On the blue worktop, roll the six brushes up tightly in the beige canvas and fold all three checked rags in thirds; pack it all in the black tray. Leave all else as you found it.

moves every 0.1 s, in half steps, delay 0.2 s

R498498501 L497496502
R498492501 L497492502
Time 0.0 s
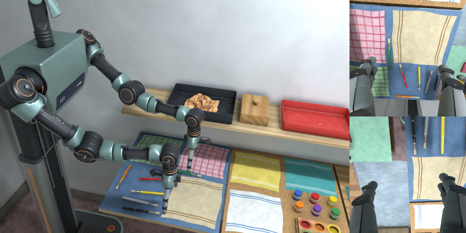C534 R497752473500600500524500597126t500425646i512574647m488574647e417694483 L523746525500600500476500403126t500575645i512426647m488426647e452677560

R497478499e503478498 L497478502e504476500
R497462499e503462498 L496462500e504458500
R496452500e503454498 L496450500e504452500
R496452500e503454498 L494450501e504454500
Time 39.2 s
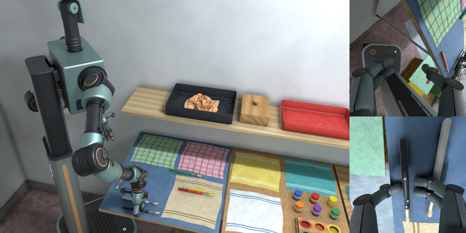C534 R462797490500600500516500599018t500482629i512517630m488517630e430680448 L410783610539583460542445428059t500539646i512462646m488462646e324710593

Rt500503500i500495500m500495500
Rt500498500i500495500m500495500
Rt500499500i500499500m500501500
Rt500501499i500500499m500500499
Rt500503498
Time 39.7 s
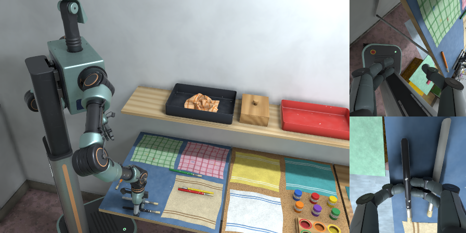C534 R462797490500600500516500599010t500484629i512512631m488512630e430680448 L410783610539583460542445428059t500539646i512462646m488462646e324710593

Rt500504499i500499500m500498500
Ri500498500m500498500
hold
Rm500498499
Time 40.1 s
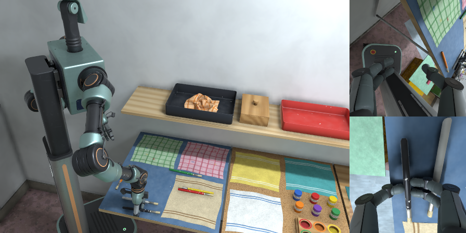C534 R462797490500600500516500599009t500486629i512512630m488512630e430680448 L410783610539583460542445428059t500539646i512462646m488462646e324710593

Ri500497499
hold
R501492502
R501484502496500500500
R501480502494500501500
R502480503492500502500t500502499m500498500
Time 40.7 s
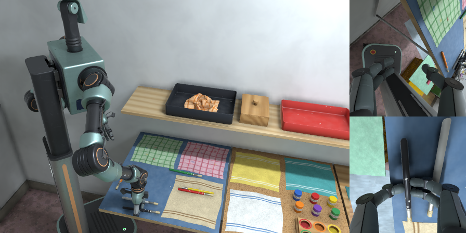C534 R462796490500600500516500599008t500487629i512511630m488512630e432678448 L410783610539583460542445428059t500539646i512462646m488462646e324711593

R506480506488500503500
R512478509488500503500
R521480513492500502500t500503499m500498499
R536482518494500501500
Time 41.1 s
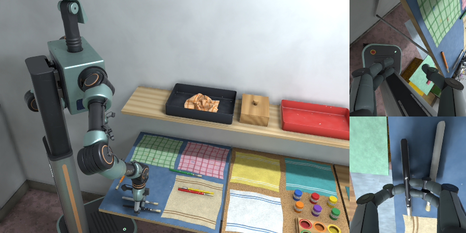C534 R463792490498600492516508598007t500487629i512511630m488511630e435678448 L410783610539583460542445428059t500539646i512462646m488462646e324711593

R551482524496500500500
R561480529496502500500i500498500m500497499
R567482533498502501500
R575486533502502499500
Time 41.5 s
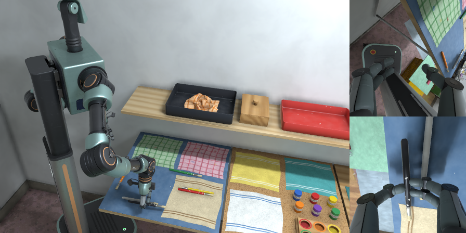C534 R472788494497599488516512598007t500487629i512511630m488511630e437684451 L410783610539583460542445428059t500539646i512462646m488462646e324710593

R576494532503502498500
R577498534505502497500
R575500533508502498500
R576498532508502498500
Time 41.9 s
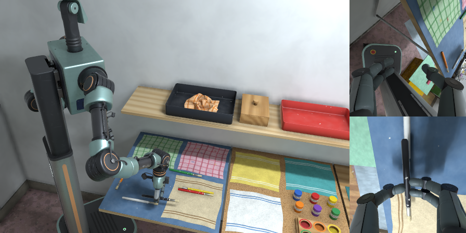C534 R488786501497599490518511598006t500487629i512511631m488511630e438697459 L410783610539583460542445428059t500539646i512462646m488462646e324710593

R578498531505502497500
R575500530505502497500
R575500530507502496500
R573500530505502497500
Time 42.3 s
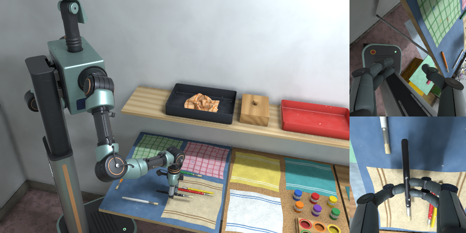C534 R506787508498600495519505598006t500487629i512511631m488511630e444709470 L410783610539583460542445428059t500539646i512462646m488462646e324710593

R569502527505502497500
R560508523503502498500
R544518516
R529524511
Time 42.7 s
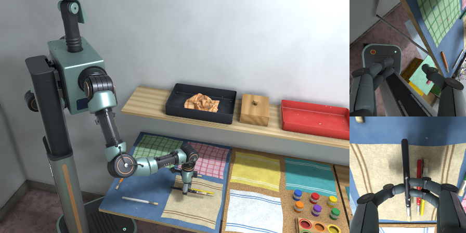C534 R521787514499600500521500598006t500487629i512511631m488511630e452715482 L410783610539583460542445428059t500539646i512462646m488462646e324710593

R515522505501500497500
R504516502
R497508499
hold
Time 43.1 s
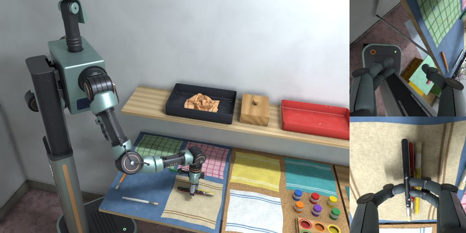C534 R527793516500600500521500598006t500487629i512511631m488511630e454718488 L410783610539583460542445428059t500539646i512462646m488462646e324710593

hold
hold
R497498499
R498498497
hold
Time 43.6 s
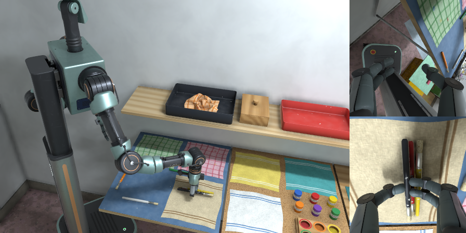C534 R527793516500600500521500598006t500487629i512511631m488511630e454718488 L410783610539583460542445428059t500539646i512462646m488462646e324710593

Rt500502499
Rt500501500i500499500m500499500
Rt500499500i500501500m500501500
Rt500498500i500503500m500503500
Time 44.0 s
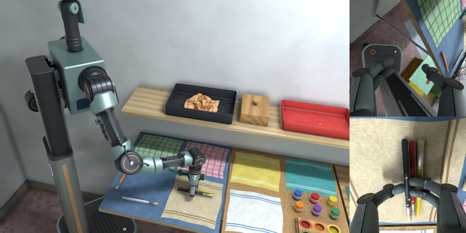C534 R527793515500600500521500598006t500487629i512511631m488511630e454718488 L410783610539583460542445428059t500539646i512462646m488462646e324711593

Rt500496500i500504500m500504500
Rt500494500i500507500m500506500
Rt500496500i500505500m500505500
hold
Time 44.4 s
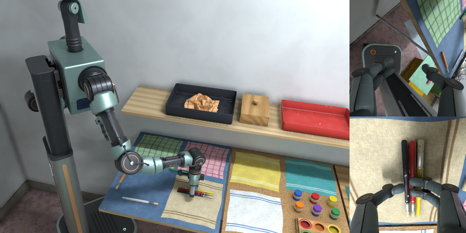C534 R527793515500600500521500598012t500484630i512514631m488514631e454718488 L410783610539583460542445428059t500539646i512462646m488462646e324710593

hold
hold
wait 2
R498486501t500499500i500501500m500501500
R496474500
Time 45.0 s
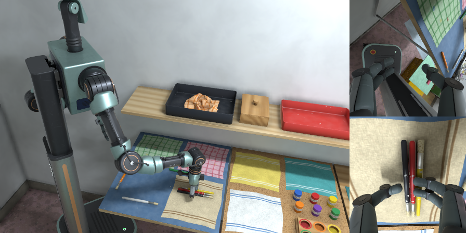C534 R527793515500600500521500598019t500481629i512518631m488518631e454718488 L410783610539583460542445428059t500539646i512462646m488462646e324710593

R482470497m500501500
R466470494500502500500
R447476492498502501500
R428484488498502501500
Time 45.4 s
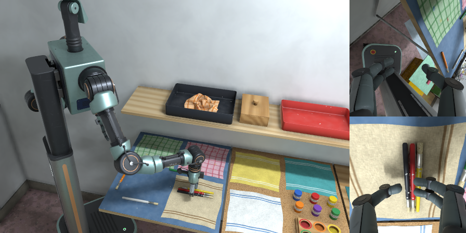C534 R524789515500600500521500598021t500480629i512519631m488519631e452715482 L410783610539583460542445428059t500539646i512462646m488462646e324711593

R419492484497502502500
R414496483497502502500
R411498482497502502500
R409500483497502502500
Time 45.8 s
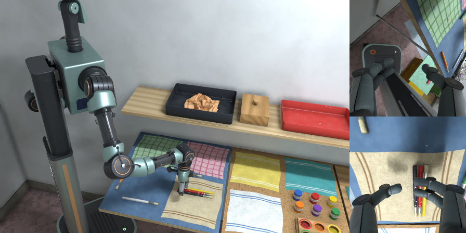C534 R509786512500600498523502597021t500480629i512519631m488519631e443709470 L410783610539583460542445428059t500539646i512462646m488462646e324711593

R409500483497502502500
R412500484496502500500
R411500482496502500500
R411500482497502502500
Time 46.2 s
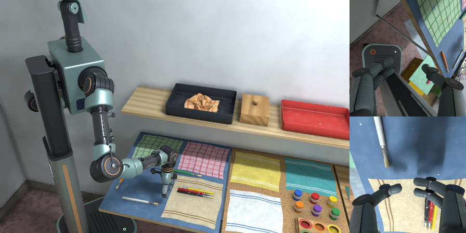C534 R490786508499600495524505597021t500480629i512519631m488519631e435698459 L410783610539583460542445428059t500539646i512462646m488462646e324711593

R419500484497502502500
R427504487
R444512491504502500500
R458518492509502499500
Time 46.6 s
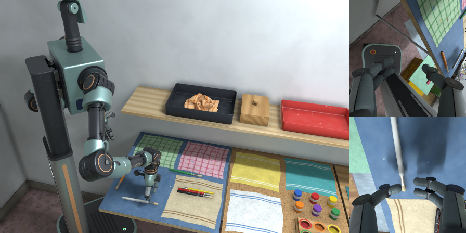C534 R471787504499600493526507596021t500480629i512519631m488519631e430689453 L410783610539583460542445428059t500539646i512462646m488462646e324711593

R471520494511500498500
R482518497508500498500
R490510499504500500500
hold
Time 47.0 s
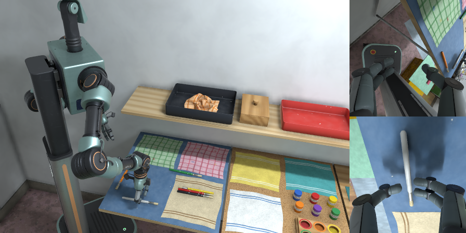C534 R463790502500600499526501596021t500480629i512519631m488519631e426685451 L410783610539583460542445428059t500539646i512462646m488462646e324711593

hold
hold
hold
hold
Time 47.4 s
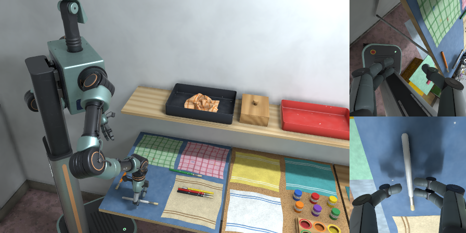C534 R462791502500600500526500596021t500480629i512519631m488519631e426685451 L410783610539583460542445428059t500539646i512462646m488462646e324710593

R502500503
hold
hold
hold
R500508504502498499500t500499500i500501500m500501500
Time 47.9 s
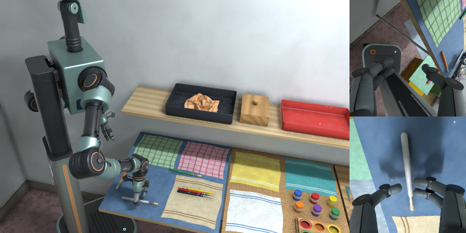C534 R462792502500600500526500596021t500480629i512519631m488519631e425686451 L410783610539583460542445428059t500539646i512462646m488462646e324710593

R501516506502494499500
R501520506500494500500
R499518505498494501500
R499516505500494500500
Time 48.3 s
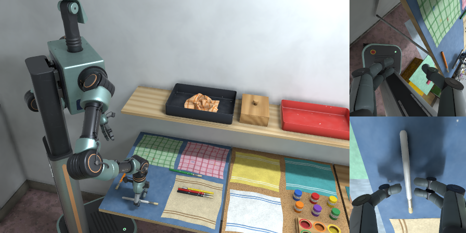C534 R463795503500600501523499597023t500480629i512519631m488519631e421691453 L410783610539583460542445428059t500539646i512462646m488462646e324710593

R499512505499494498500
R500506504
hold
R500502500
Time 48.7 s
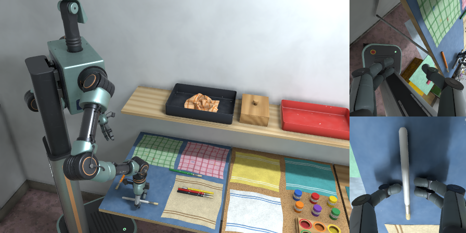C534 R463797504500600500520500598022t500480629i512519630m488519630e417695456 L410783610539583460542445428059t500539646i512462646m488462646e324710593

Rt500504500i500496500m500496500
Rt500505500
Ri500495500m500495500
Rt500503501i500496501m500496501
Rt500502501i500496501m500496501
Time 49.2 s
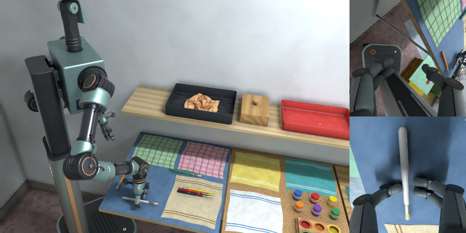C534 R463797504500600500520500598016t500483629i512516630m488516630e417695456 L410783610539583460542445428059t500539646i512462646m488462646e324711593

Rt500503501i500496501m500496501
Rt500499500i500495500m500495500
Rt500500499i500499500m500499500
Rt500502499i500499499m500499499
Rt500503498
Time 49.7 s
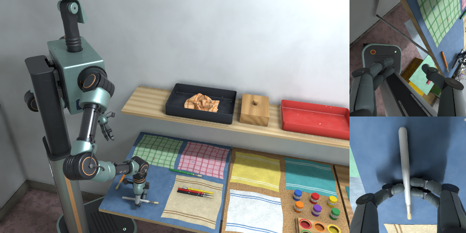C534 R463797504500600500520500598010t500484629i512511631m488511631e417695456 L410783610539583460542445428059t500539646i512462646m488462646e324711593

Rt500504498i500498499m500498499
Rt500503499
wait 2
R499494498
R499486498
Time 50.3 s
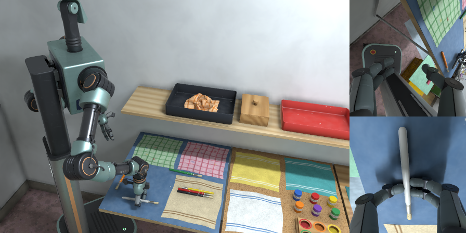C534 R463797504500600500520500598009t500485629i512512630m488512630e417695456 L410783610539583460542445428059t500539646i512462646m488462646e324710593

R500480500
R501478502
R500480500
R501480502
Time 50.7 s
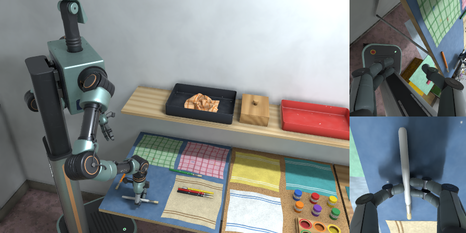C534 R463794504500600500520500598009t500486629i512511630m488511630e421691453 L410783610539583460542445428059t500539646i512462646m488462646e324711593

R516476507494500501500
R535474512489502504500
R554476517489502504500
R568482521
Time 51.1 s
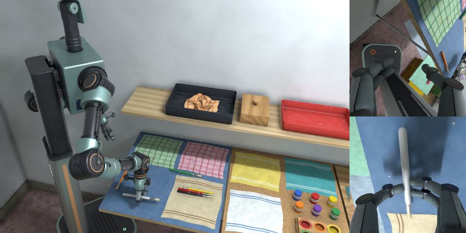C534 R466789505499600496520504598009t500486629i512511630m488511630e426690453 L410783610539583460542445428059t500539646i512462646m488462646e324710593

R578490522
R584496521502500499500
R584498521503502498500
R584498521
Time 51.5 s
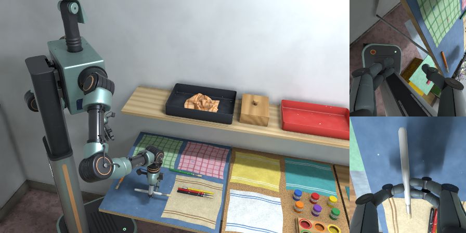C534 R482787509498600494521506598009t500486629i512511630m488511630e432700460 L410783610539583460542445428059t500539646i512462646m488462646e324710593

R584498521503500498500
R586496522503500498500
R581496520503502498500
R582496522
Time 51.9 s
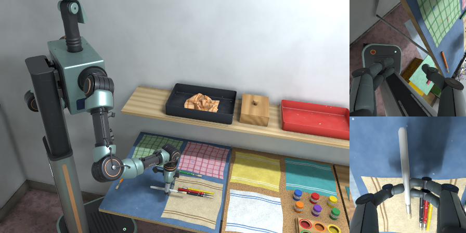C534 R501787513498600497521504598009t500486629i512511630m488511630e440710470 L410783610539583460542445428059t500539646i512462646m488462646e324710593

R581498520503500498500
R581498520
R576502519501502497500
R562508515501502497500
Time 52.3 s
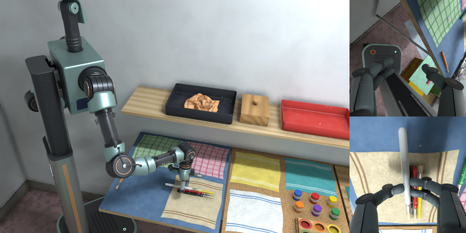C534 R520787517499600499522501598009t500486629i512511630m488511630e450716483 L410783610539583460542445428059t500539646i512462646m488462646e324710593

R544518512
R529524506
R514524504
R503518501
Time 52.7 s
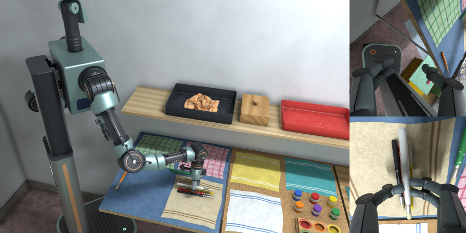C534 R530791520499600500523500597009t500486629i512511630m488511630e457719493 L410783610539583460542445428059t500539646i512462646m488462646e324710593

R497510499
hold
hold
hold
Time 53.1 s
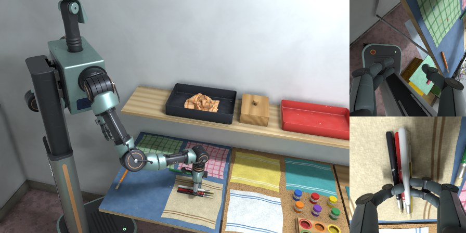C534 R531794520500600500523500597009t500486629i512511630m488511630e458720494 L410783610539583460542445428059t500539646i512462646m488462646e324710593

hold
hold
hold
R497496499
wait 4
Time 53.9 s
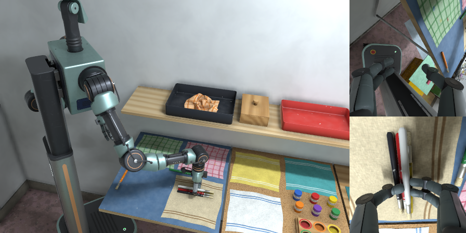C534 R531793520500600500523500597009t500486629i512511630m488511630e457719494 L410783610539583460542445428059t500539646i512462646m488462646e324711593

R499498498
Rt500501500i500499500m500499500
R498498501t500499500i500501500m500501500
Rt500498500i500502500m500502500
R498498501t500496500i500504500m500504500
Ri500505500m500505500
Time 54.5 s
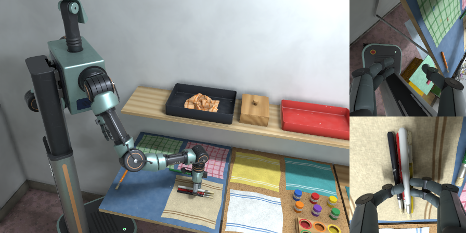C534 R531794519500600500523500597010t500485629i512512630m488512630e457719494 L410783610539583460542445428059t500539646i512462646m488462646e324710593

hold
hold
hold
Ri500501500
